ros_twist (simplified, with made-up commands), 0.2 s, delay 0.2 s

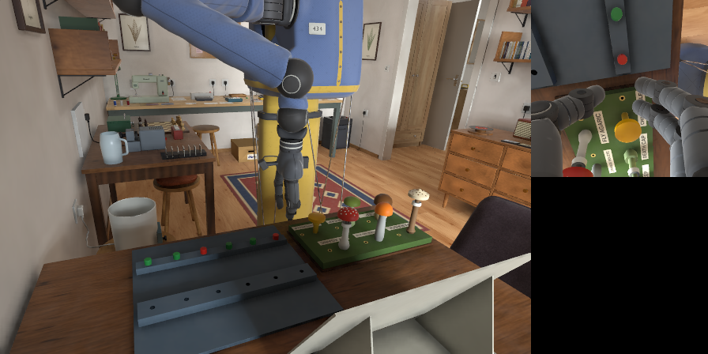R 580 -351 885, -8 5 -100, -98 19 9, 35, tips 0 -30 177, 15 28 178, -15 28 178. Base. Camera 1310 -721 1293, -86 35 -36, 37 93 3

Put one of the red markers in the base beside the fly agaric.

twist: {linear: {x: -0.026, y: -0.038, z: -0.070}, angular: {x: 0.01, y: 0.06, z: 0.27}}
gripper: {position: 0.037}
thumb: {thumb_x: 0.000, thumb_y: 0.000, thumb_z: 0.000}
index: {index_x: 0.000, index_y: 0.000, index_z: 0.000}
middle: {middle_x: 0.000, middle_y: 0.000, middle_z: 0.000}
cmd_vel: {linear: {x: 0.000, y: 0.000}, angular: {z: 0.00}}
